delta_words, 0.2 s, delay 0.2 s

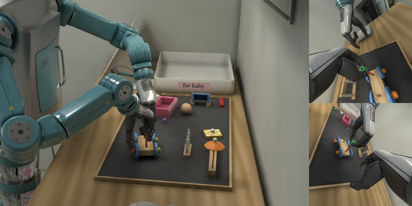R -34 659 1359, 0 100 0, 68 0 73, 39, tips 15 9 124, 15 84 126, 6 44 74. L -20 661 1498, 0 100 1, -35 -1 94, 15, tips 15 -32 124, 24 -62 125, 6 -62 126. Base. Camera 791, 0 37 93, 100 -1 0

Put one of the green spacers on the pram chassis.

R right 0 open 1t500500500i500500500m500500500 L right 1 down 4 tipaway 0 close 14t500490497i499503499m500506498 B500500500
